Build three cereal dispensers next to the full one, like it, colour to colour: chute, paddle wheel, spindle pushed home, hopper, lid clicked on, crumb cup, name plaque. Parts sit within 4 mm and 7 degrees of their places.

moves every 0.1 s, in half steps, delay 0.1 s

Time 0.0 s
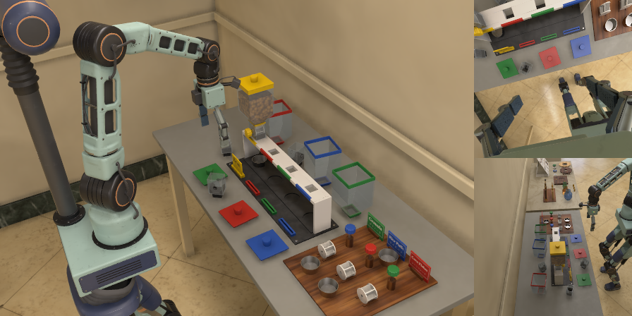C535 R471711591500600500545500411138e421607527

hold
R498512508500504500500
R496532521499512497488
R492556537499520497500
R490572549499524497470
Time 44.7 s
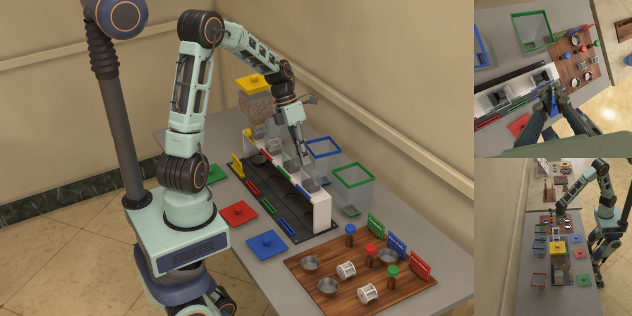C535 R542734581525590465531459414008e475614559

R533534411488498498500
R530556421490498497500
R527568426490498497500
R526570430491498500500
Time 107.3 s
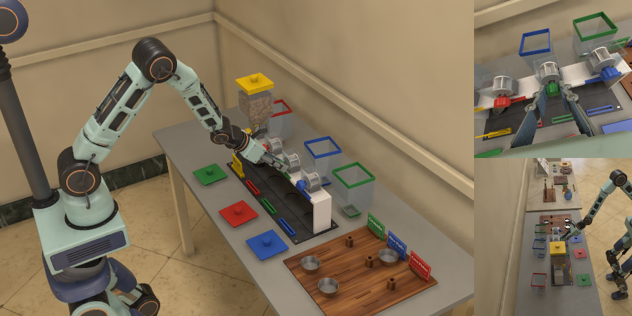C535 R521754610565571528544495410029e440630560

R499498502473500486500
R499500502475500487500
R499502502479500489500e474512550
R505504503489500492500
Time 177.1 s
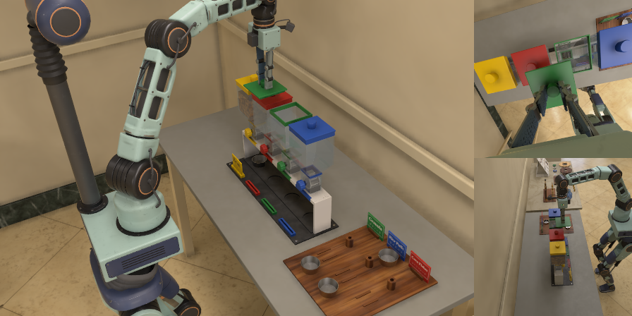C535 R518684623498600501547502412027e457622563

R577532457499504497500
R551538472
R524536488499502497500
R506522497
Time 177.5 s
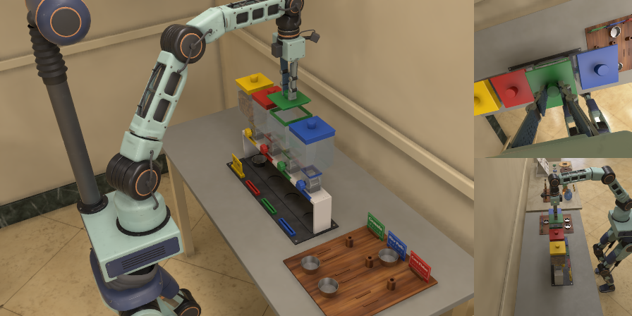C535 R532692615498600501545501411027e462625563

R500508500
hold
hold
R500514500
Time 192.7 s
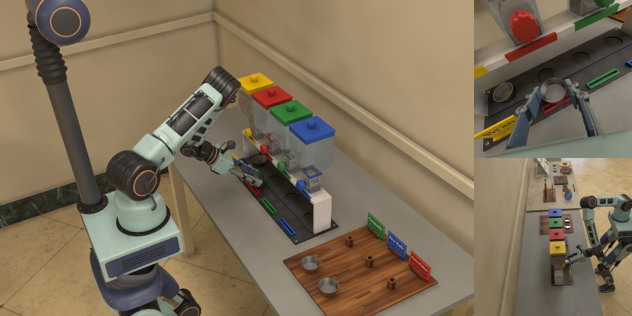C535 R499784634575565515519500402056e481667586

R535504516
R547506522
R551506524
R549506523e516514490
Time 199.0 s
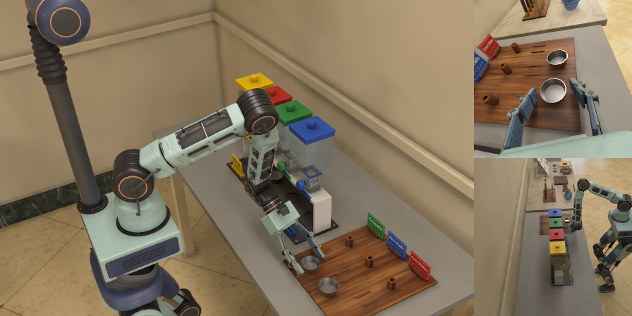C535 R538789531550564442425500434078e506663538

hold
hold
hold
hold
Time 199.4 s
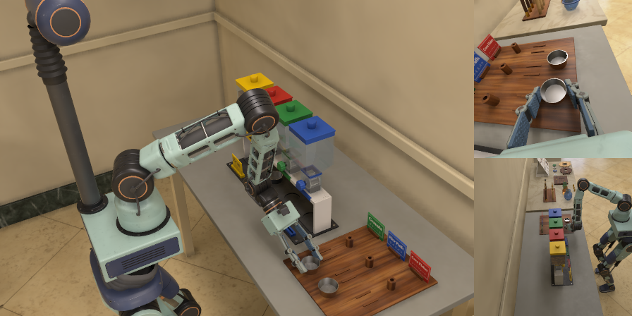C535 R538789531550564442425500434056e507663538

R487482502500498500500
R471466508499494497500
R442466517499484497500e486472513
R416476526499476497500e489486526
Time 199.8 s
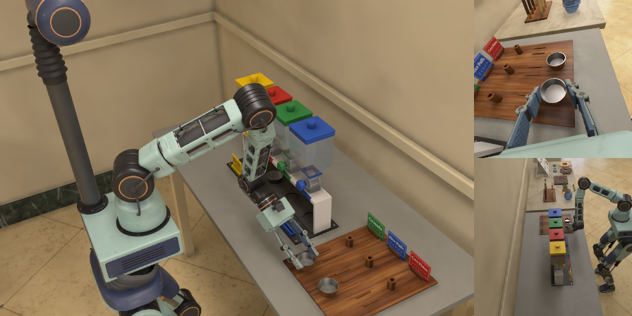C535 R531784533554564446429500429056e504658539

R413484545500470496500e489500546
R425492565499466497500e487514563
R441496582498466499500e483518570
R454496596501466498500e479516570
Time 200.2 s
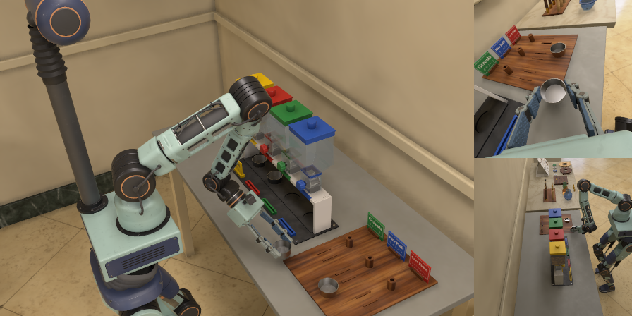C535 R514781546568563461449502414056e501660552

R462496602501466498500e476514567
R465496601500466500500e473510560
R466496600500464500500e471504555
R470496595500464500500e470500548
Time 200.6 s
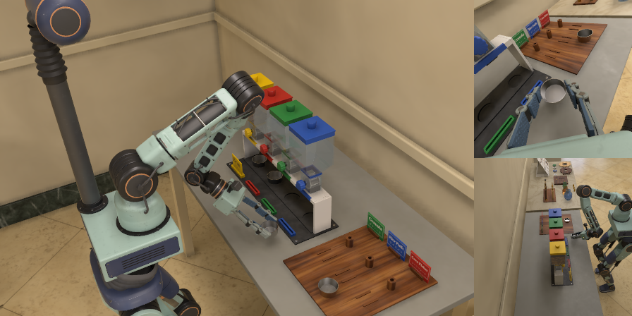C535 R506781568576562481474503404056e496662565

R478496590499464502500e475496534
R489496582499464502500e484490518
R502496582499464502500
R516498585499464502500
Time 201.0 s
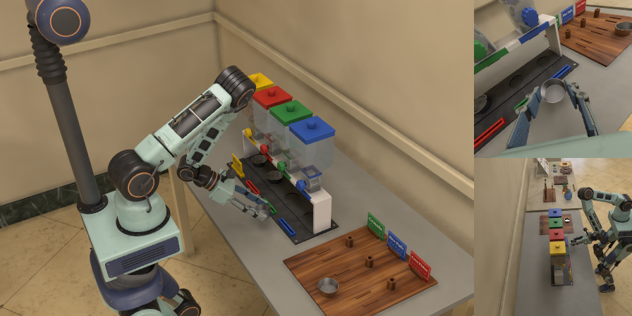C535 R503780588578563502501501400056e491660571

R532506585499470502500
R541512578499478502500
R539518559499486502500
R530518534e512514495
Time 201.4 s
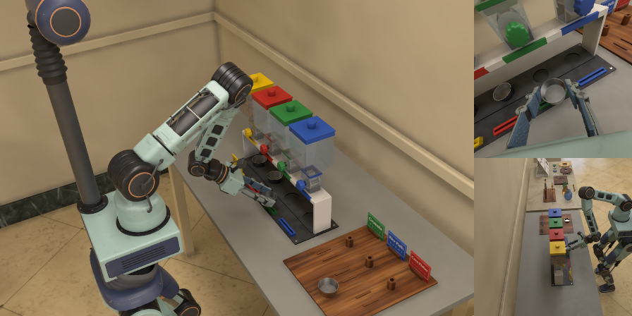C535 R511782604576564514518500402056e490659571

R518512514502498501500
R505504503502498501500
hold
hold
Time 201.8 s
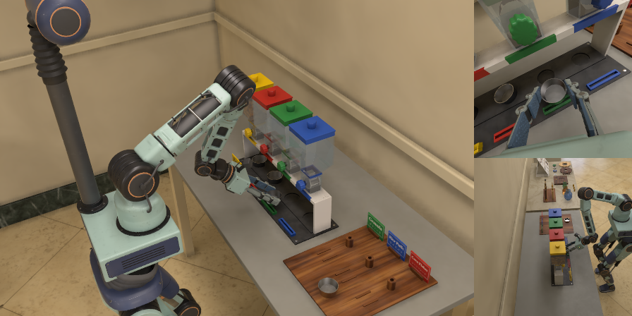C535 R513784606575564516520501402056e492660570

R517502507
R535506516
R546510524497500501500
R550508526
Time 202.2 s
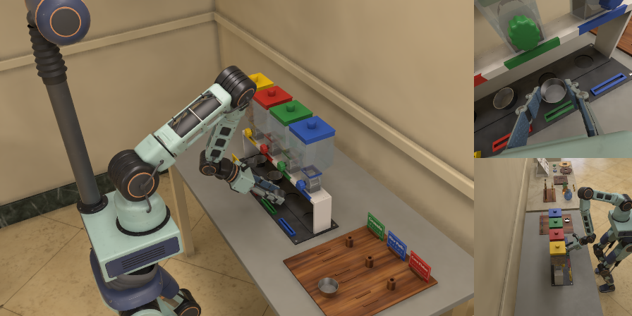C535 R520785609575564515519500402056e492661570

R546508524
R541508521
R530506516
R521506511
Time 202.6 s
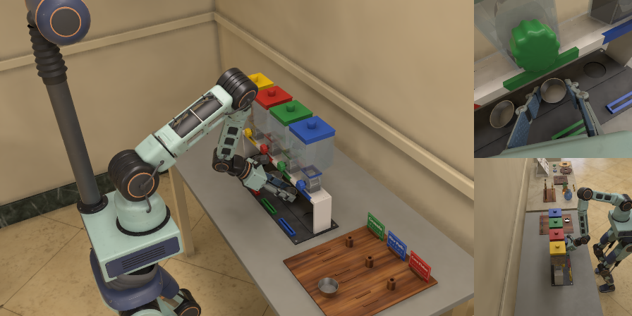C535 R529787614575564515519500402056e493662569

R511508506e505510498
R504508502e505510498
R500508500e504510500
R500508500e504510502
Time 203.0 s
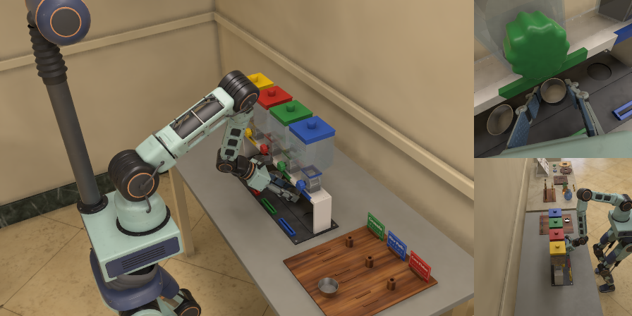C535 R530789615575564515520500402056e494665569

R498506499
hold
hold
R500500500
R500500500500500500512
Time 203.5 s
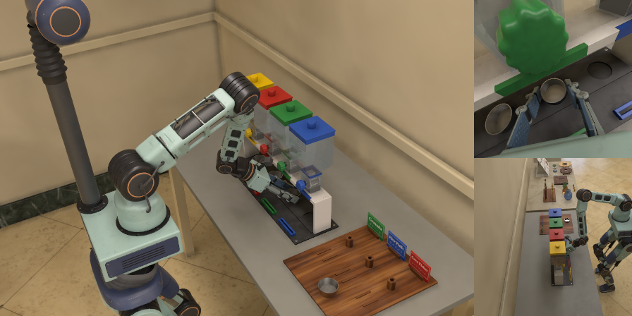C535 R530790614575564515520500402056e495665569

hold
hold
hold
R498498499
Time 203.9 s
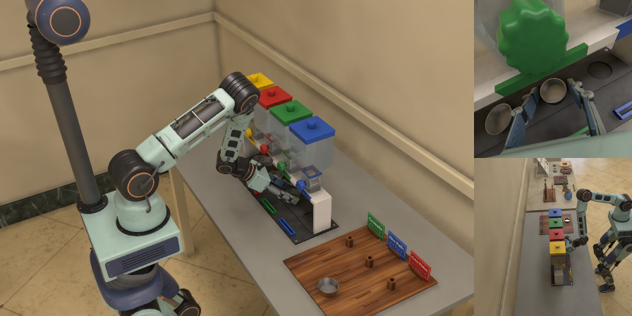C535 R530790614575564515520500402068e495665569

R484486496
R468474492
R453474487
R444480482
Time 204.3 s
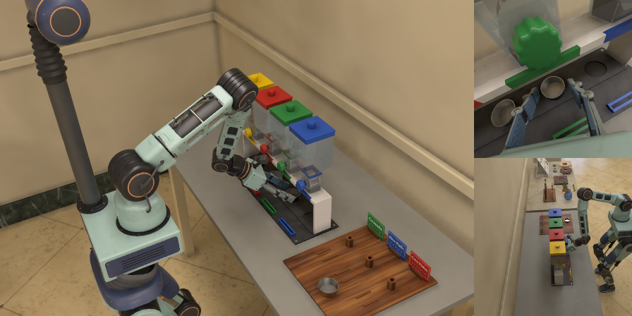C535 R524785613575564515520500402068e492661570

R441490476e491494509
R438496468e493502510
R437500460498502499500e493506514
R441500453497506501500
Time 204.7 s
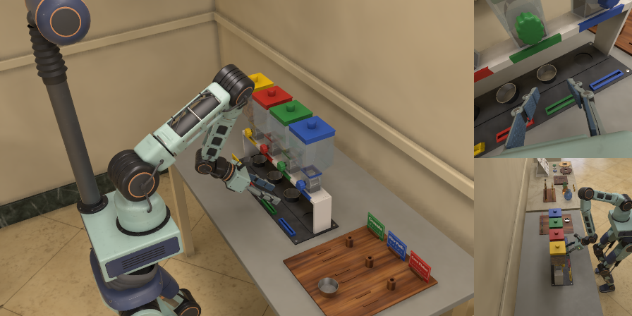C535 R510784606575564515520500402068e490661572

R449502433497512501500
R462500413495520502500
R476500404495526502500
R489500400495530502500e519508481
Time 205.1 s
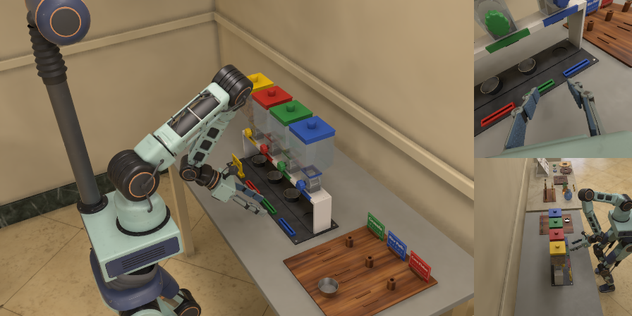C535 R501784588576565503506497400068e490662573

R507500404495534502500e525504470
R521498409495536502505e524494463
R534498409495536502500e524488454
R542498407497534501500e528486442
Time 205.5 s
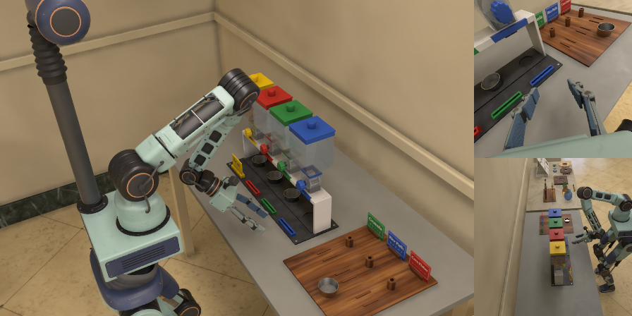C535 R505783567573566481481494402073e496661565

R546498404500532500500
R546498404500530500500
R542498402498528499500
R538498405499528497500e518488435
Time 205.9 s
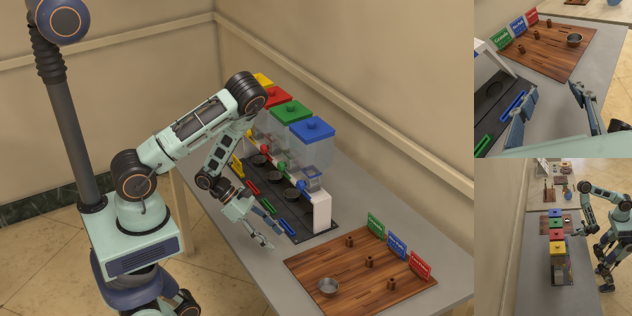C535 R515783546567566465459493409073e500657551

R535498403501528498500e517488430
R535498403503528499500e510486433
R547498410502528496500e507484440
R562498424503528495505e503486443
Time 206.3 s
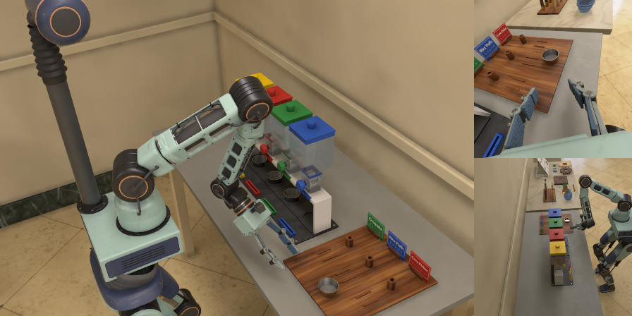C535 R524783525559566453440496420073e503654536

R576498441503526495500e501488451
R581498457504524497500e501494464
R569498475504518497500e502498474
R550498483502512496500e503502486
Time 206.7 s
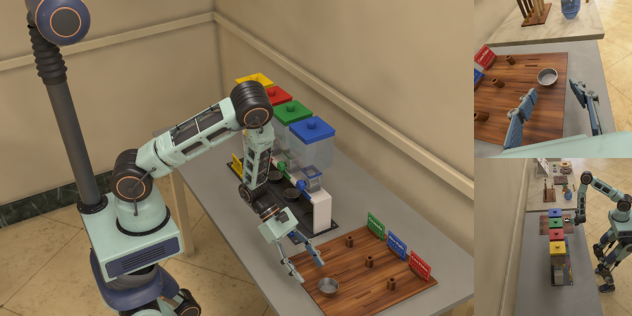C535 R540782515551565444427499432078e503653528

R524500492
hold
R500500500500500500500
hold
hold
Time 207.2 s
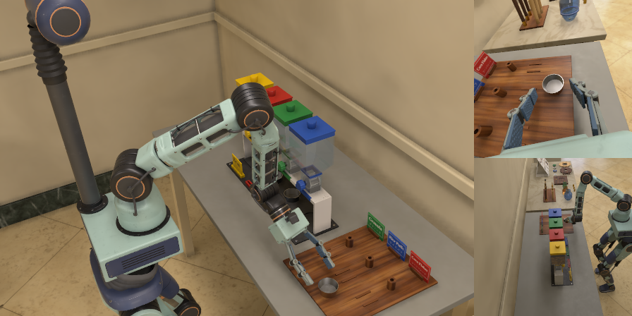C535 R543782514550565443425500434078e504653527

R508508493
R515518485
R516522482
R516522482
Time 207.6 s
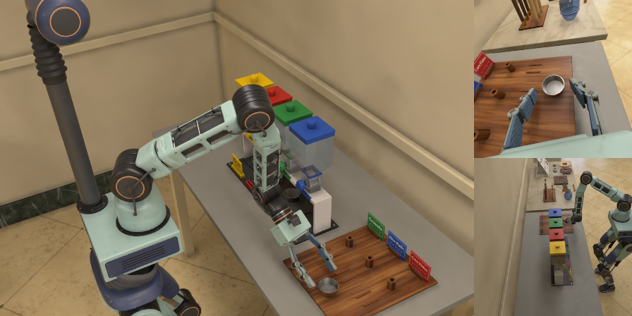C535 R545785512550565443425500434078e505656526

R516520482
R513516484
R506510492
hold
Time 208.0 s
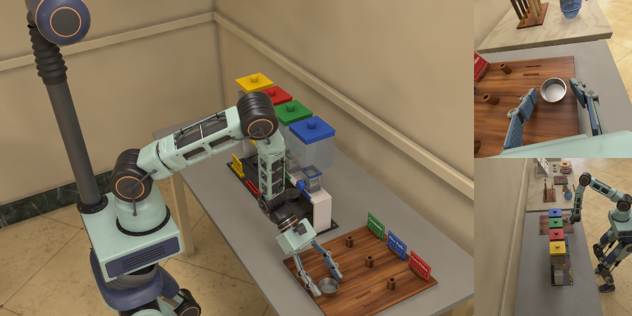C535 R548789508550565443425500434078e507659524

hold
R500500500500500500475
hold
hold
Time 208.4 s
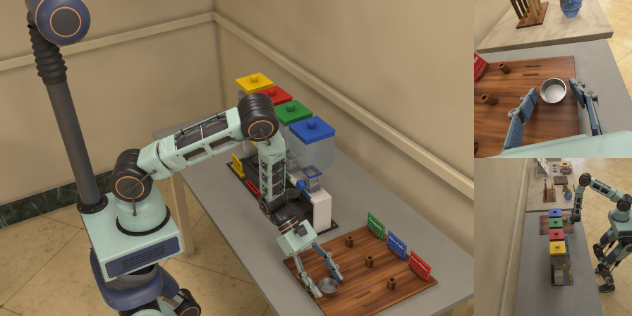C535 R548789508550565443425500434067e507659524

hold
hold
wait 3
R492478503500498500500
R480456503500496500500
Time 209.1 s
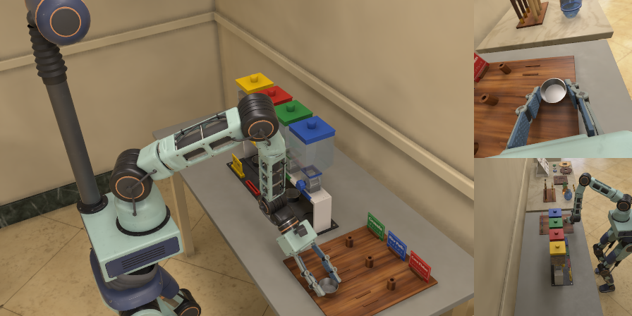C535 R548789508550565443425500434056e506657524

R457440509500492500500e470440493
R440434516500488500500
R448424529498484499500
R465416545498482499500
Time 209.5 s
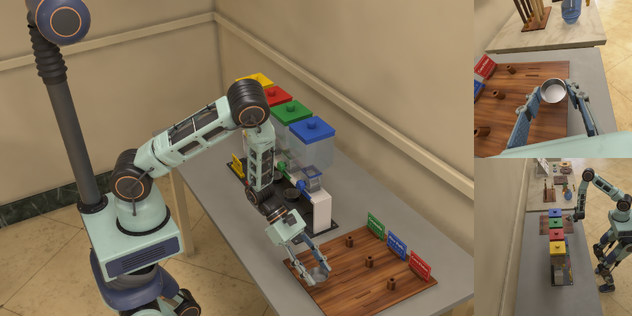C535 R538775511554565448431500428056e497642525

R486416556498482499500
R500418565498482499500e434432513
R508422572500484500500
R508424572500484500500
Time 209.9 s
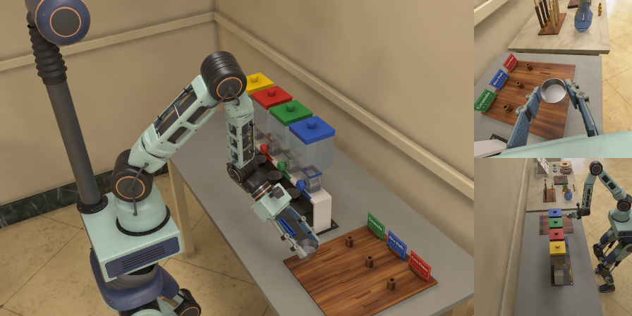C535 R536757524562565455441500419056e483627528

R501422575500484500500
R493424573498484499500
R488424570498484499500
R482424569500482500500
